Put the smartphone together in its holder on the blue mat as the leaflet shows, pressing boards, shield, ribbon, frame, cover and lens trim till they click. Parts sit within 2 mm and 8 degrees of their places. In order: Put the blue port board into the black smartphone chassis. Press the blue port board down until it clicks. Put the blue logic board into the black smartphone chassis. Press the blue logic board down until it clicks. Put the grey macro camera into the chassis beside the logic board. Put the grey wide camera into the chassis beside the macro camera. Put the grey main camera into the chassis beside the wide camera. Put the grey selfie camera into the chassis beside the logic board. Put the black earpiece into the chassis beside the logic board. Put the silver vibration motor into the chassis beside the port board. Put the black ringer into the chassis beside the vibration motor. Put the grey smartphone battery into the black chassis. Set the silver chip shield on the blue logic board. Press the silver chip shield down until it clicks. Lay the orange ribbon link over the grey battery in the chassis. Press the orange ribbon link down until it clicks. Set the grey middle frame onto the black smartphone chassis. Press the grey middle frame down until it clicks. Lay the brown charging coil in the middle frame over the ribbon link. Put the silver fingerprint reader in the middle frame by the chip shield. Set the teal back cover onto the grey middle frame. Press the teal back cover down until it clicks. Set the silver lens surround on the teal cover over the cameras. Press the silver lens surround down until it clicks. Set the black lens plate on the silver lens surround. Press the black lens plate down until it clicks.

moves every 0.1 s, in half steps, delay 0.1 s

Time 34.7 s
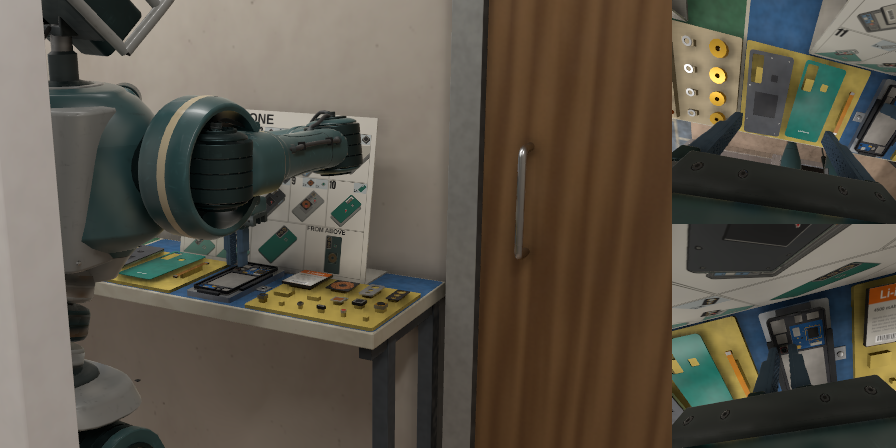C514 R454622664500600500587500450014e500556605 L403601679500600500587500451110e329546664

R509486478
R518492457
R526498435
R531500418
R535500410
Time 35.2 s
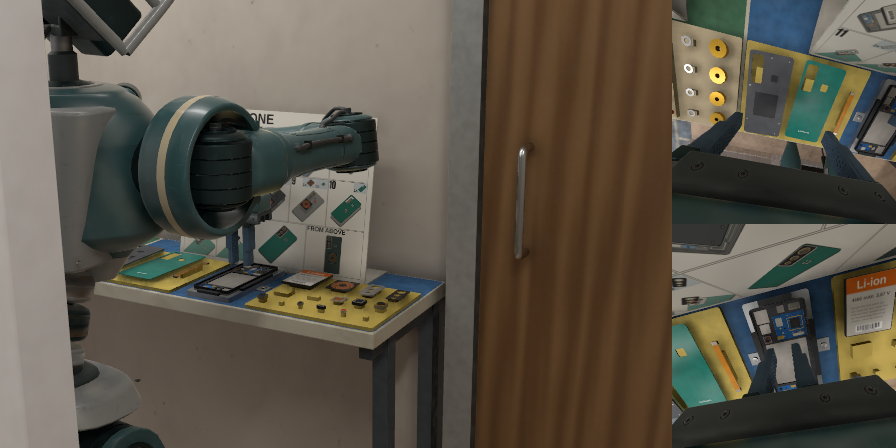C514 R457620656500600500587500450022e507554601 L403601679500600500587500451110e329546664

R535500410
R531500418
R527500428e544488451
R523504442
R518508457
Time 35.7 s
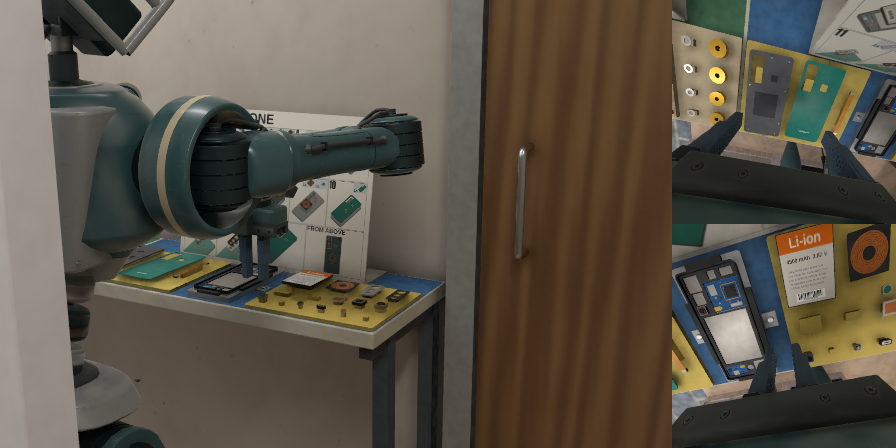C514 R466620635500600501587500450022e523552587 L403601679500600500587500451110e329546664

R511510470
R507508480
R505508488
R504508493
R501506496
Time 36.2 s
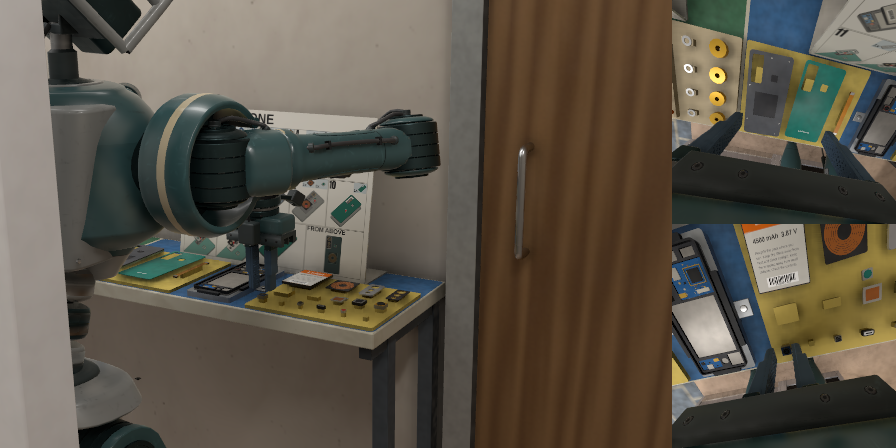C514 R469622627500600500587500450022e527553581 L403601679500600500587500451110e329545664

hold
R500502500
hold
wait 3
R500504500500500500497
R500508500
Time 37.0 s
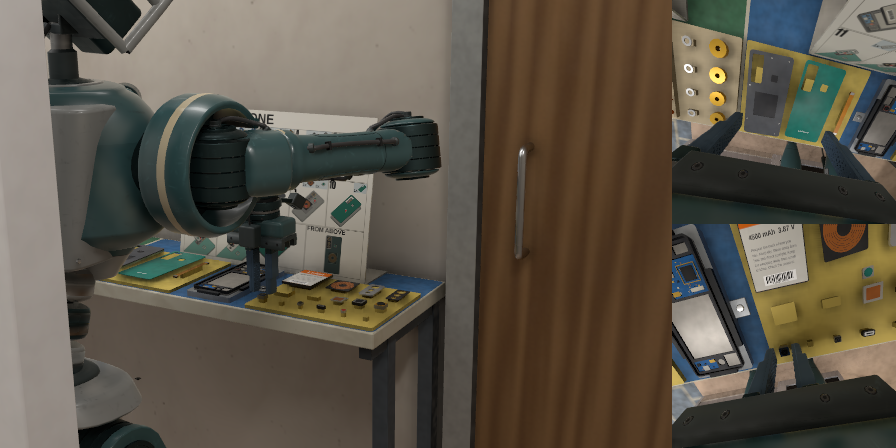C514 R469623627500600500587500450022e527553581 L403601679500600500587500451110e329545664

R500508500
R500504500
R500502500
R500502500500498500497
hold
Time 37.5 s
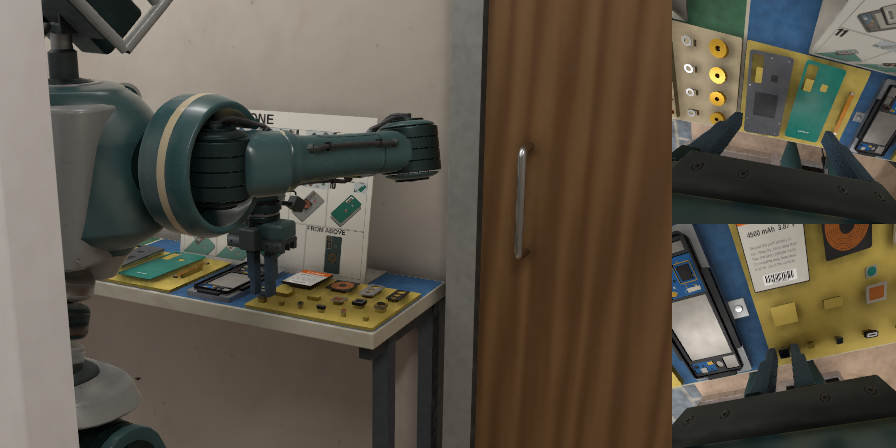C514 R469624627500600500587500450019e527554581 L403601679500600500587500451110e329545664

R500500500500500500497
hold
R500500500500500500497
hold
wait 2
R499492501
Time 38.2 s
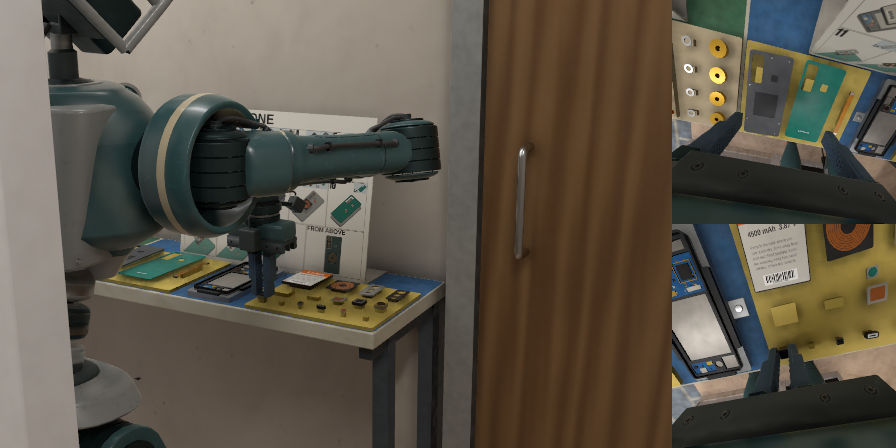C514 R469624627500600500587500451014e527554581 L403601679500600500587500451110e329545664

R497484506
R493474526
R487470547
R477478573
R471492592
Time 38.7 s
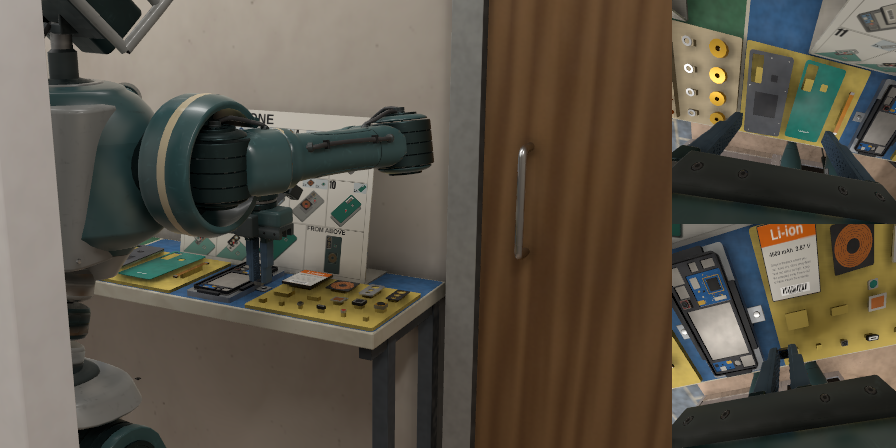C514 R467620632500600500587500451014e525552584 L403601679500600500587500451110e329545664

R468500601500502500500
R468500601
R472500591
R476502581
R481502563
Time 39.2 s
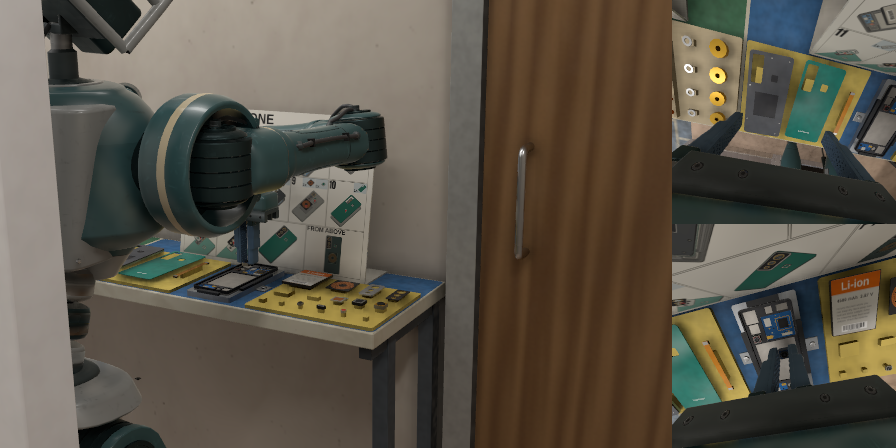C514 R459618658500600499587500450014e509553600 L403601679500600500587500451110e330545664

R485502549
R490506532
R494512522
R498516511
R499516507
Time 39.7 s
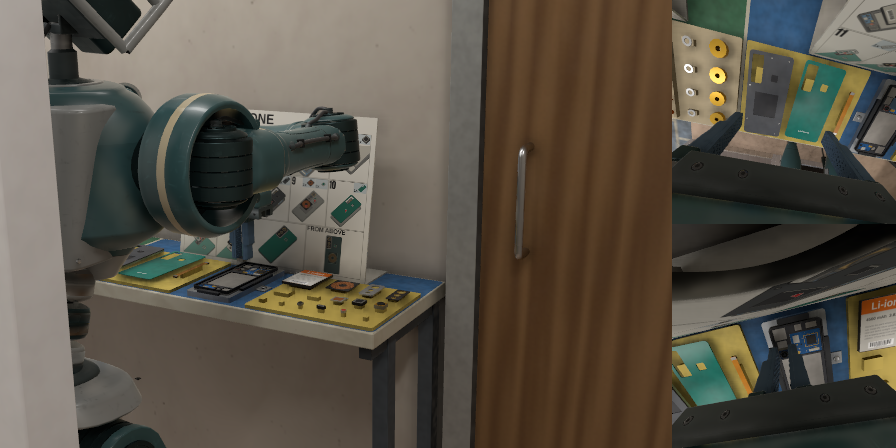C514 R456620668500600500587500450014e499555606 L403601679500600500587500451110e329545664

R500514503
R500512500
R501510499
R500506500
R500504500
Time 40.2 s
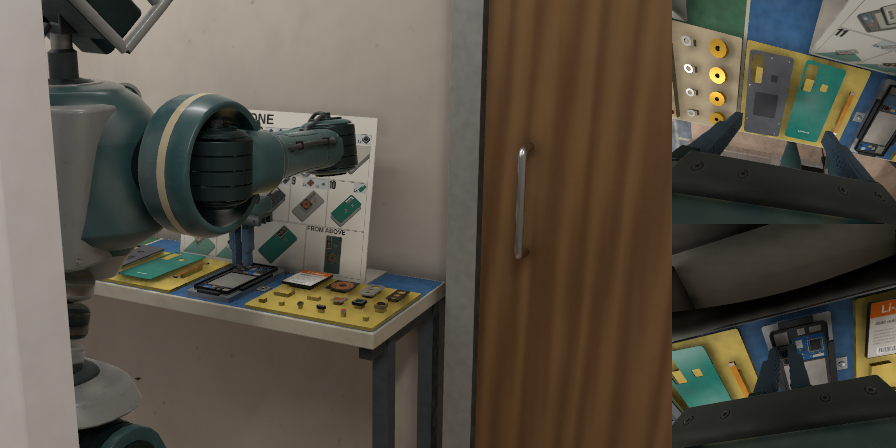C514 R456623668500600500587500450014e498556606 L403601679500600500587500451110e329545664

hold
hold
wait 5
R500500500500500500504
hold
hold
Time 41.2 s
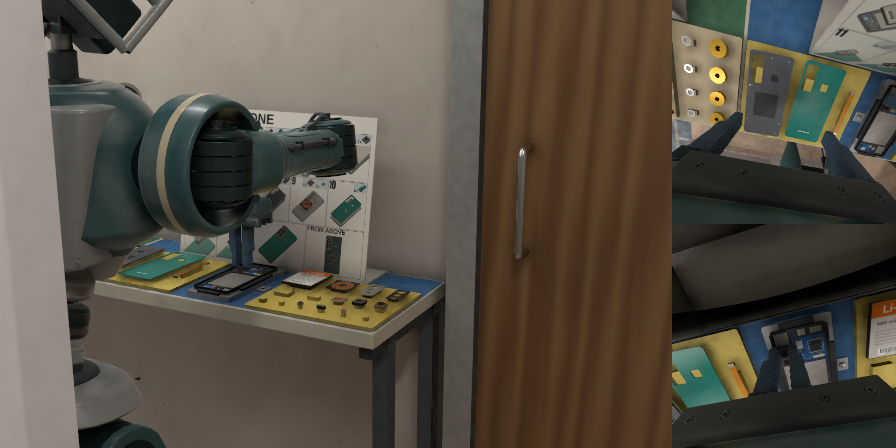C514 R456624668500600500587500450018e498557606 L403601679500600500587500451110e329545664

R500496500
R500490500
R500488500
hold
R500498500
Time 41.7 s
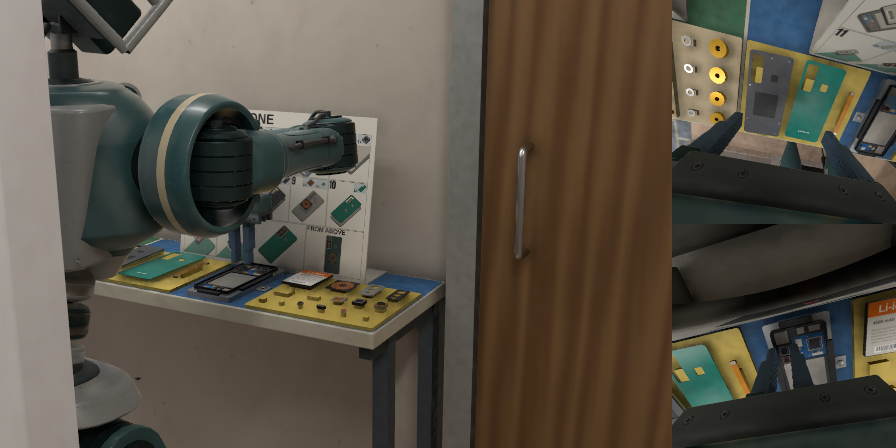C514 R456622668500600500587500450018e498556606 L403601679500600500587500451110e329545664

hold
hold
R501494499500500500509
R505488494
R523488480
R541494464
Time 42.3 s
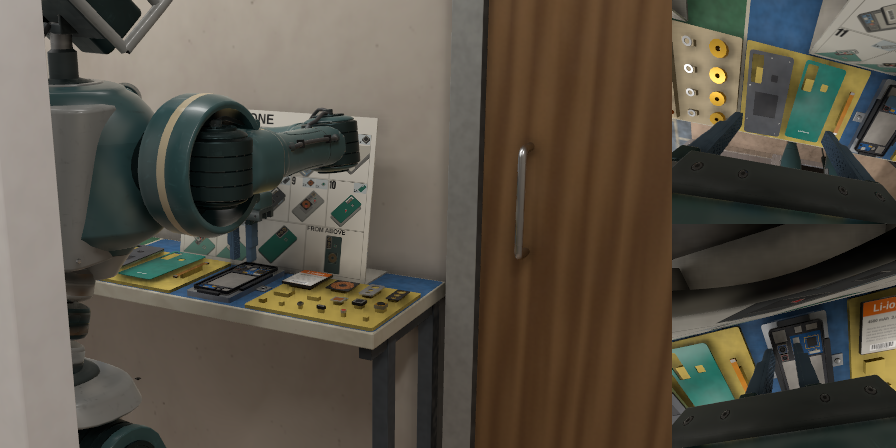C514 R457620667500600500587500450027e499555606 L403601679500600500587500451110e329545664

R562498446
R576500431
R584500425
R585502423
R585502423
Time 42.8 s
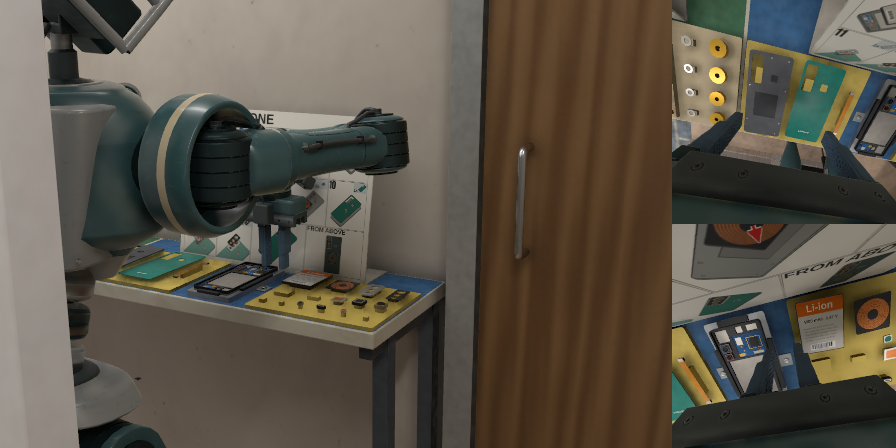C514 R475620652500600501587500450027e517553593 L403601679500600500587500451110e329545664

R585500423
R585500423e558486412
R585500423
R584500422
R581500425
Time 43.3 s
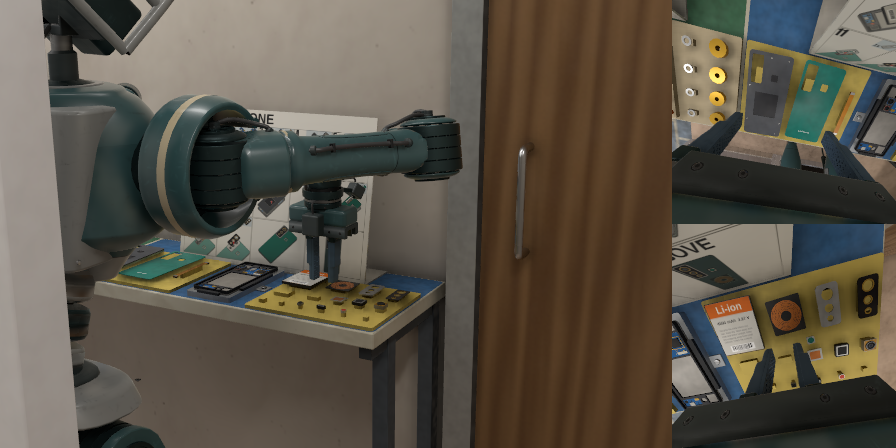C514 R495620634500600500587500450027e533551570 L403601679500600500587500451110e329546664

R576500431
R566500441
R553502453
R541504464
R528506474
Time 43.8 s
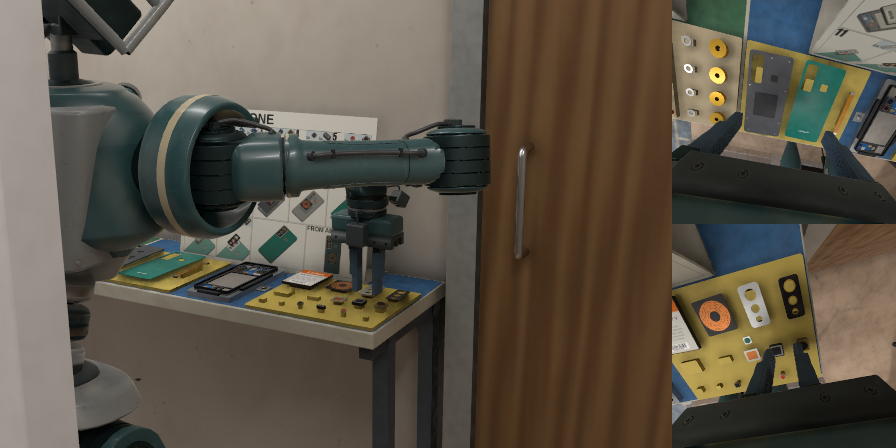C514 R514620616500600500587500450027e540551548 L403601679500600500587500451110e329546664

R520508483
R511508491
R505508494
R503506497
R503504497
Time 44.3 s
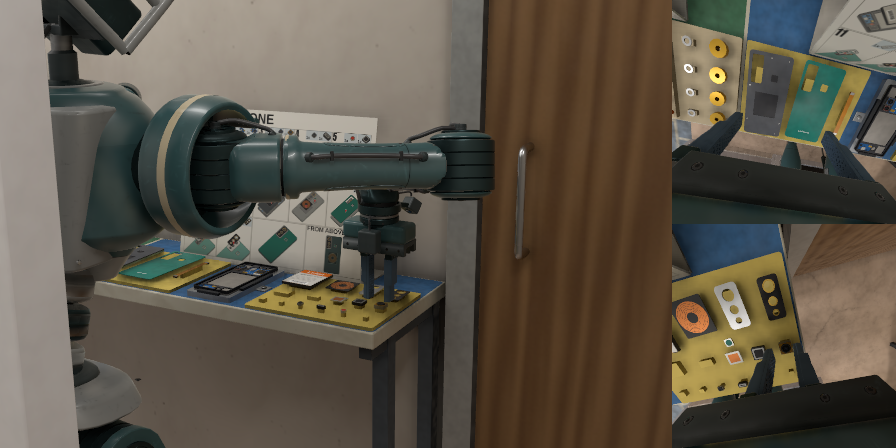C514 R518622613500600500587500450027e540552542 L403601679500600500587500451110e329546664

hold
hold
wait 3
R500502500500500500497
hold
R503506500
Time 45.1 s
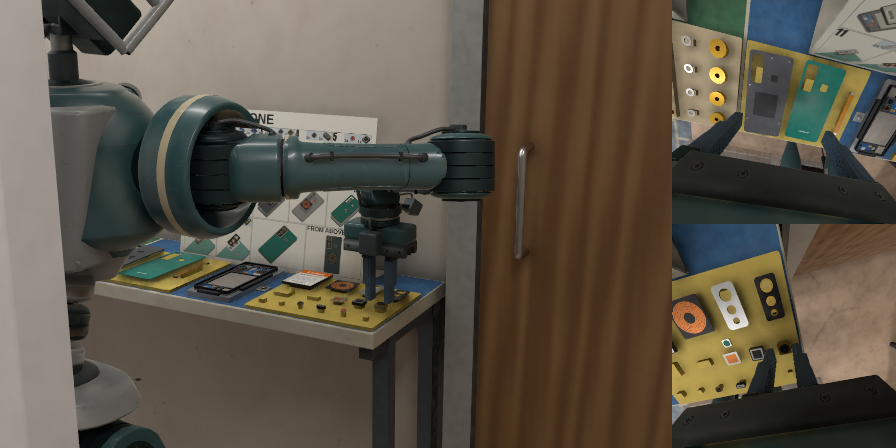C514 R518622612500600500587500450024e540552542 L403601679500600500587500451110e329546664

R503510500
hold
R500504500
hold
R499500501500500500497
hold
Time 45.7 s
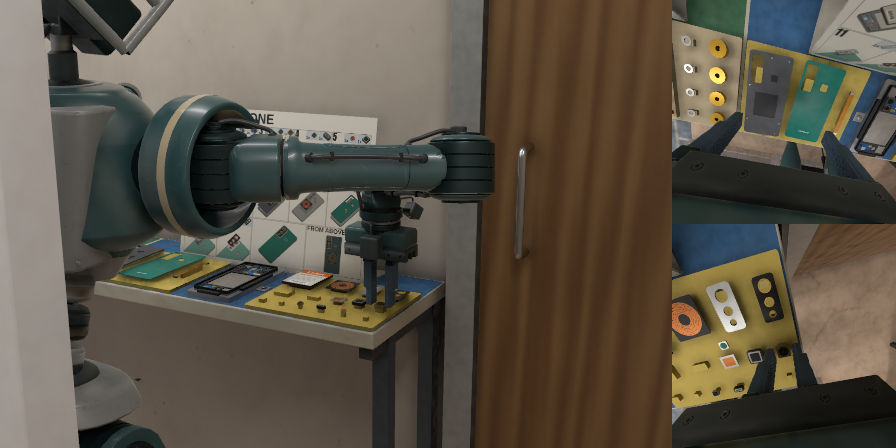C514 R518624612500600500587500450024e540553542 L403601679500600500587500451110e329546664

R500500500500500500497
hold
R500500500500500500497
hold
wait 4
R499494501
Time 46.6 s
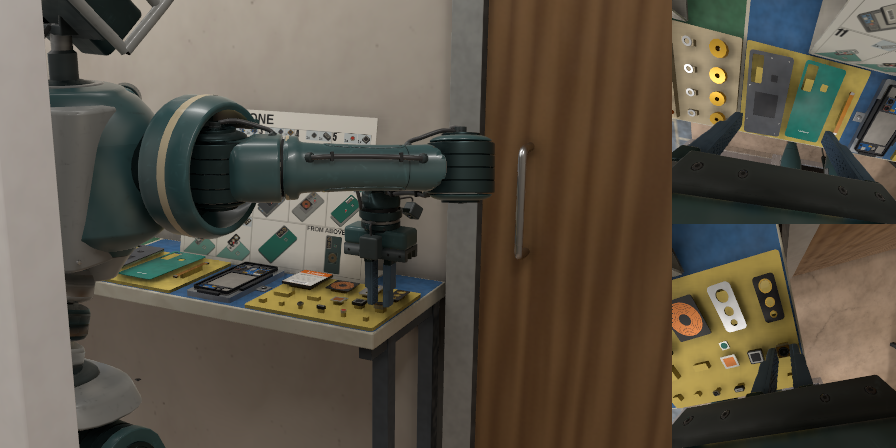C514 R518624612500600500587500450018e540553542 L403601679500600500587500451110e329546664

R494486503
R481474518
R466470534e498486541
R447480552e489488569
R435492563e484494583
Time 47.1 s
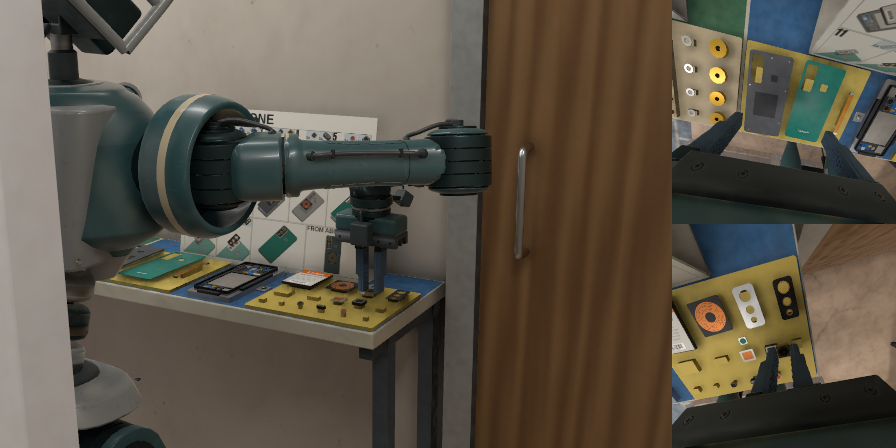C514 R513619617500600500587500450018e540551546 L403601679500600500587500451110e329545664

R429500570e478502593
R427500572e471502592
R426500570e465502590
R426500570e459502587
R427500572
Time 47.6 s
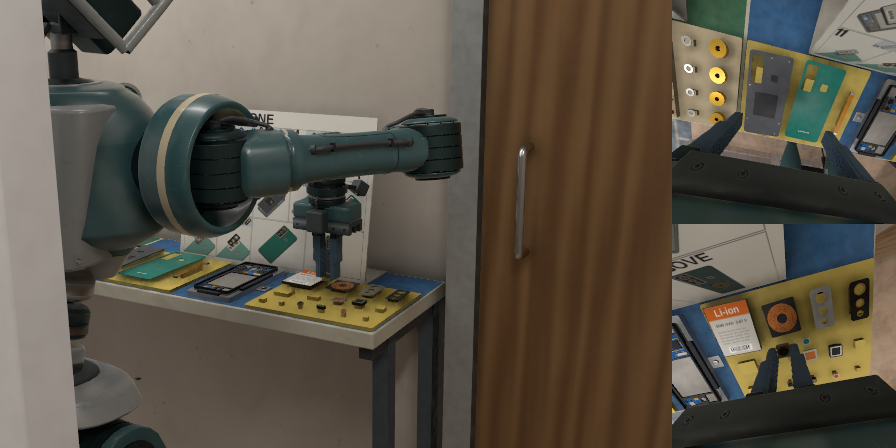C514 R495619635500600499587500450018e533551569 L403601679500600500587500451110e330545664

R427500572
R427500572
R427500572
R429500570
R428500567
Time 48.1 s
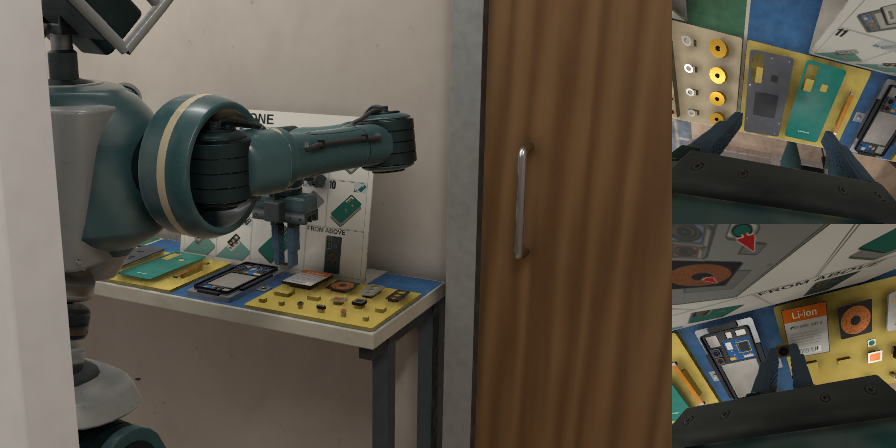C514 R476619654500600499587500450018e519552591 L403601679500600500587500451110e329545664

R434500561
R442500555
R454500542
R465500530
R477504520
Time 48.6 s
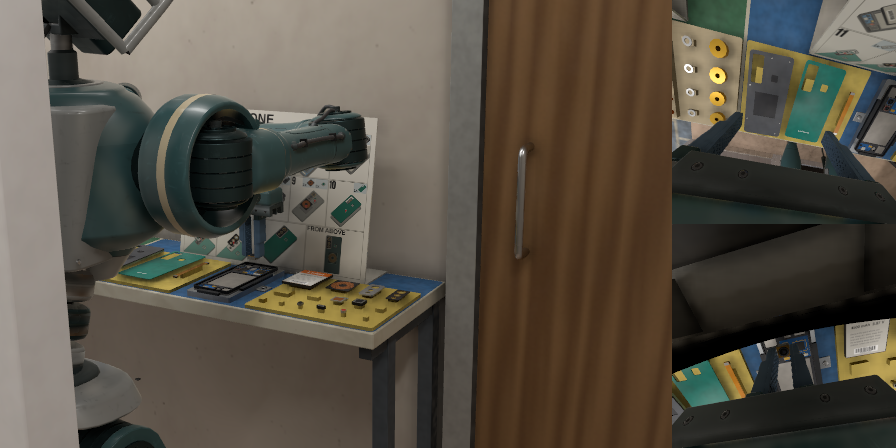C514 R461619667500600499587500450018e501554604 L403601679500600500587500451110e329545664

R485510514
R490514508
R497514506
R502514504
R503514506
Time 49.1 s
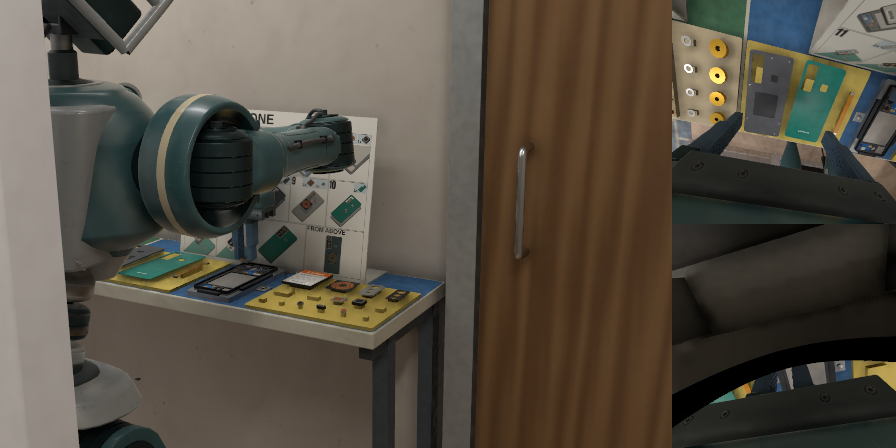C514 R457621670500600500587500450018e496556607 L403601679500600500587500451110e329545664

R502510504
R501506501
hold
hold
hold
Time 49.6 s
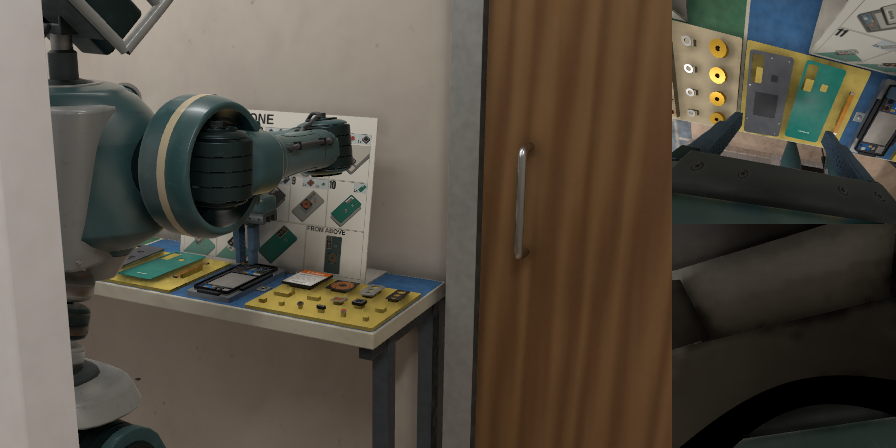C514 R458623671500600500587500450018e496557607 L403601679500600500587500451110e329545664

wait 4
R500502500
R500504500
R500504500
R500504500500500500504
hold
hold
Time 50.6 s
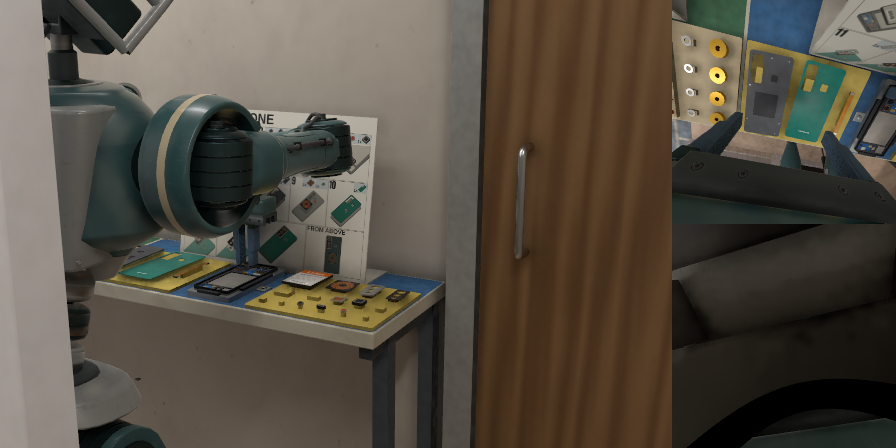C514 R458624671500600500587500450020e496557607 L403601679500600500587500451110e329545664

hold
R500500500
R500494500
R500488500
R500488500
R500494500
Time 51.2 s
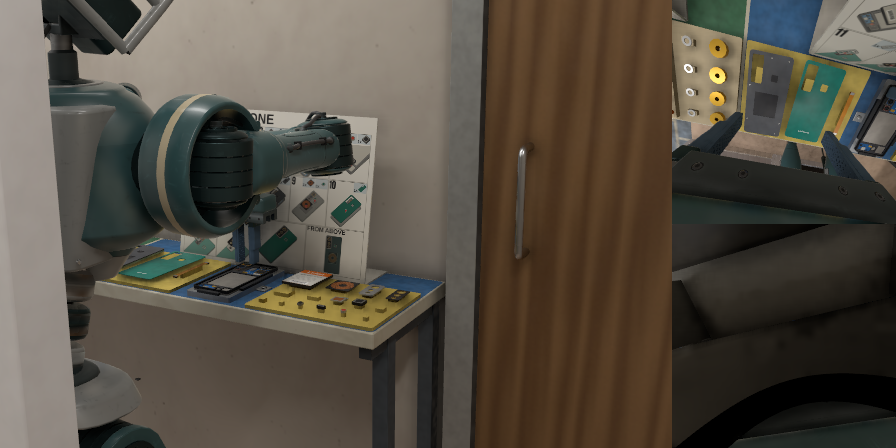C514 R458623671500600500587500450022e496557607 L403601679500600500587500451110e329545664

hold
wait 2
R501492499
R503486494500500500496
R510488477
R519494458
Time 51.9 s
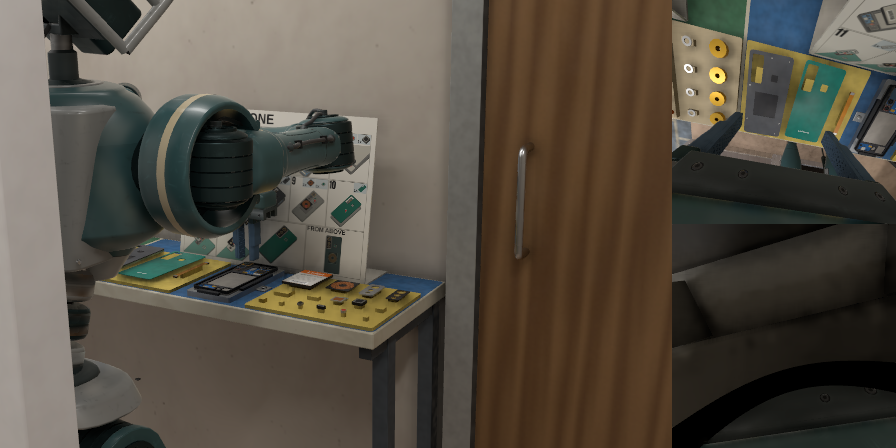C514 R458621671500600500587500450018e497555607 L403601679500600500587500451110e329545664

R532496437500498500500
R539498422
R542500411
R544502410
R542500411500498500500
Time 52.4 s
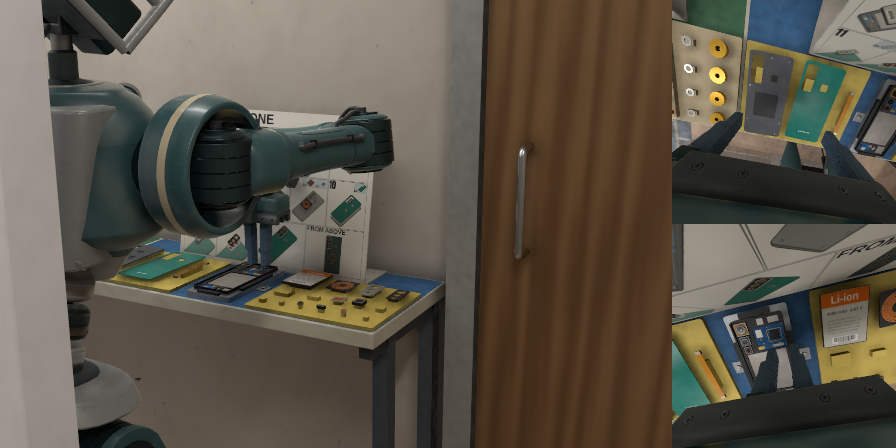C514 R466620654500600500587500451018e513553596 L403601679500600500587500451110e329545664

R542500411e560486433
R542500411
R542500411497498500500
R537502420
R533504430
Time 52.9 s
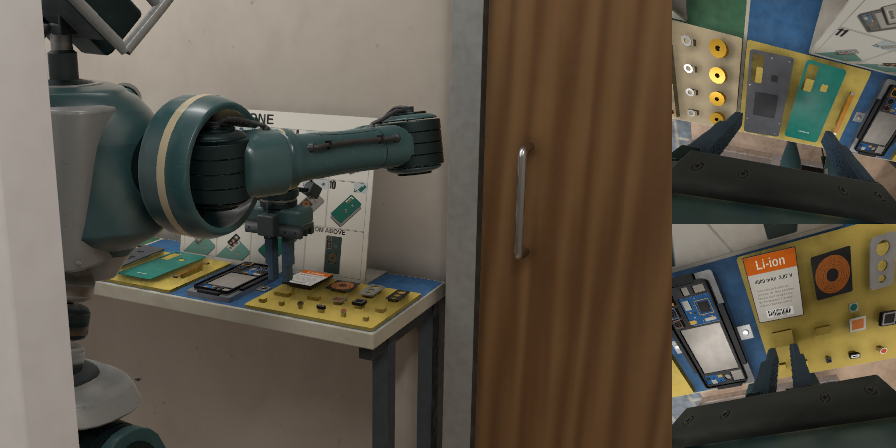C514 R477620631500600501588501452018e529551578 L403601679500600500587500451110e329546664

R526506445
R522510458
R514512472
R509510481
R505508488
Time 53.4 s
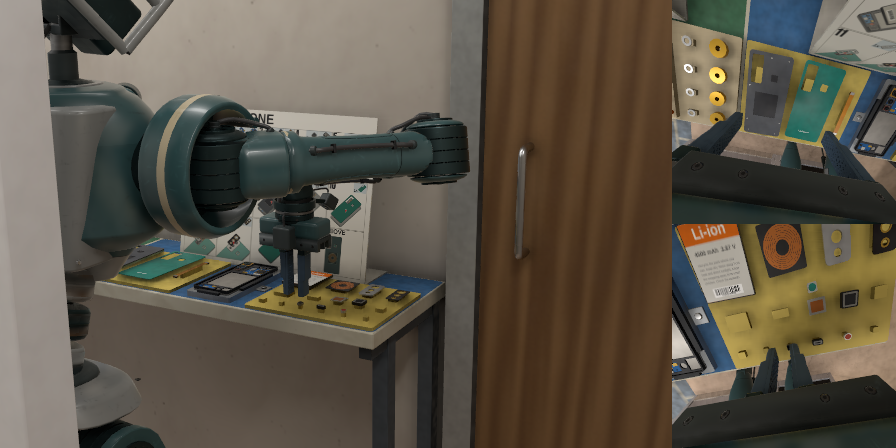C514 R483621618500600500588500452018e535552565 L403601679500600500587500451110e329546664

R504508493
R503506494
hold
hold
hold
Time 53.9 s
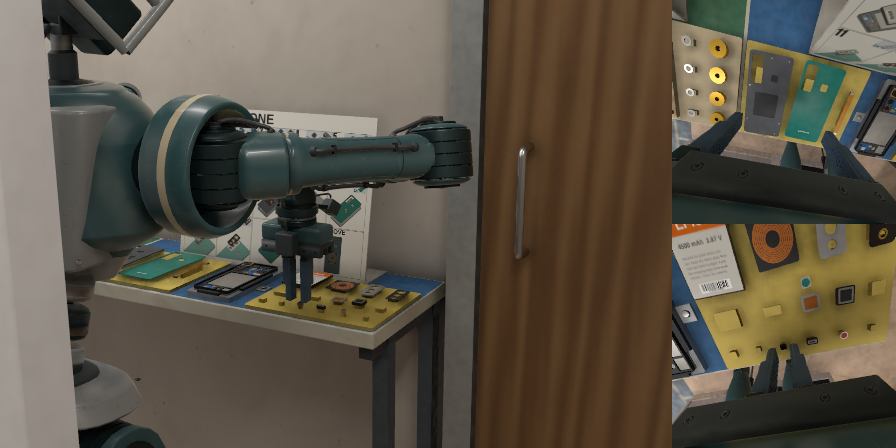C514 R484623616500600500588500452018e536552563 L403601679500600500587500451110e329546664

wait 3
R500506500500500500497
R500510500
R500510500500500500497
hold
hold
R500500500500500500497
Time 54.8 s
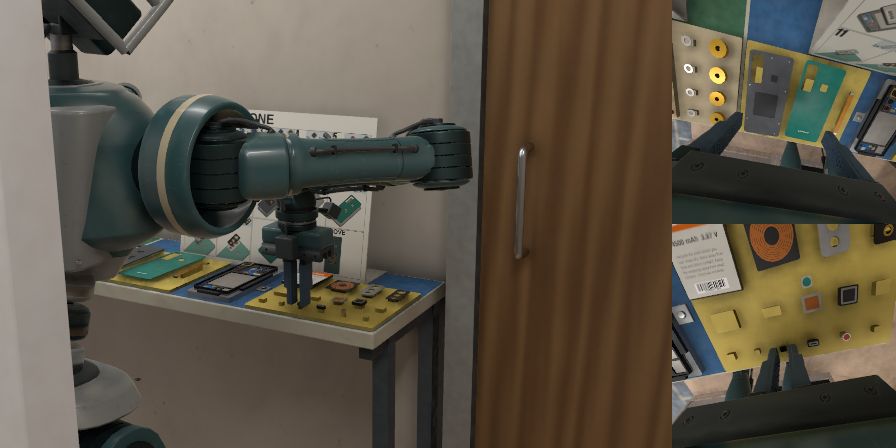C514 R484625616500600500588500452014e536553563 L403601679500600500587500451110e329546664

hold
R500500500500500500497
hold
hold
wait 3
R500492503
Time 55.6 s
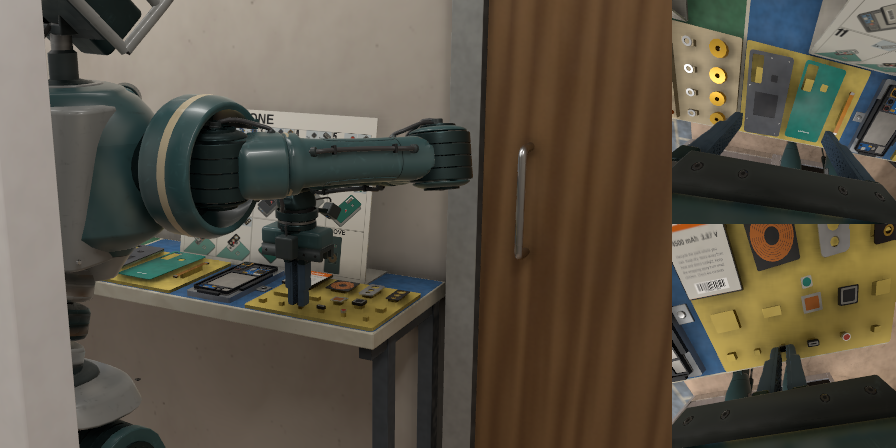C514 R484625616500600500588500452009e536553563 L403601679500600500587500451110e329546664

R498484509
R490476526
R481472545
R471478571
R465492590
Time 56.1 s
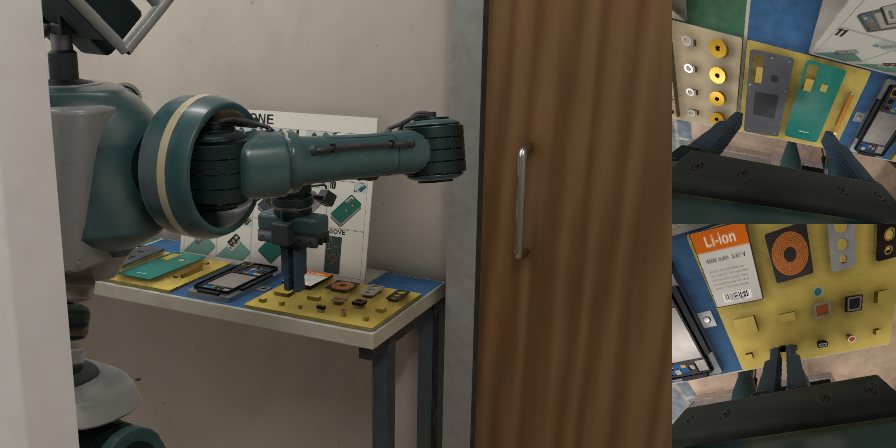C514 R482620621500600500588500452009e534551568 L403601679500600500587500451110e329546664

R461500600500502500500
R461500600
R461500600
R461502597e433498574
R463506588503502500500e435502563
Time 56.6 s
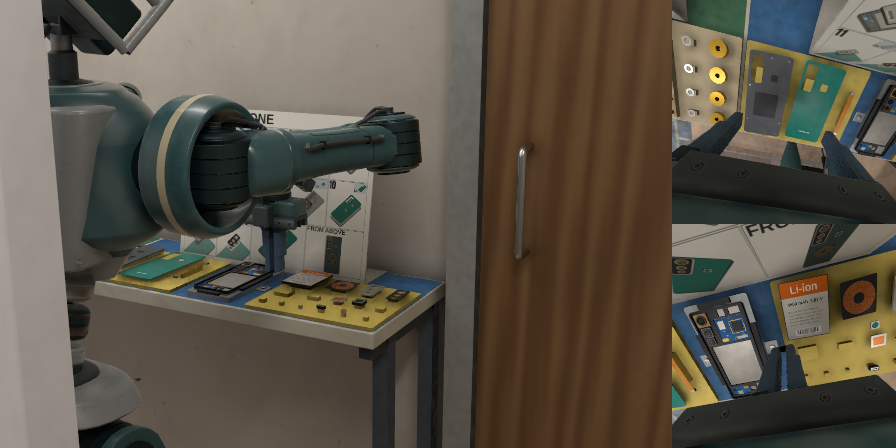C514 R473619645500600499587500451009e521552589 L403601679500600500587500451110e329546664

R467512578
R473516559
R481514545
R487512532
R493510523500502500500
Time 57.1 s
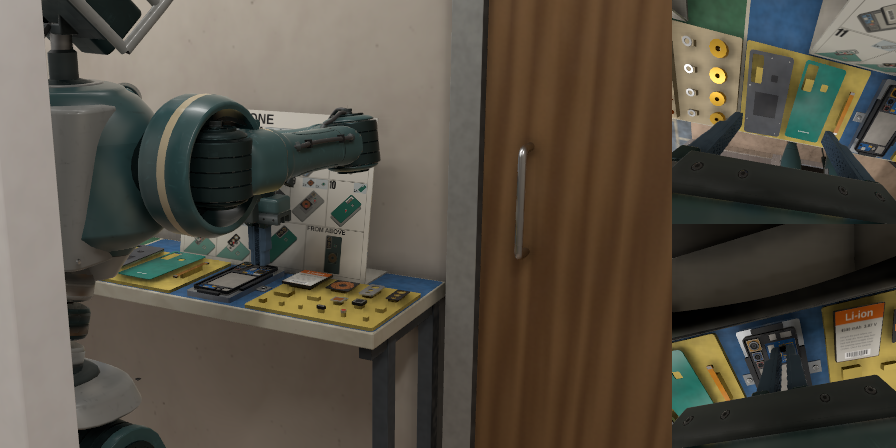C514 R465622664500600500587500451009e506554601 L403601679500600500587500451110e329545664

R498508517
R501508514
R500506508
R502504504
R501502501
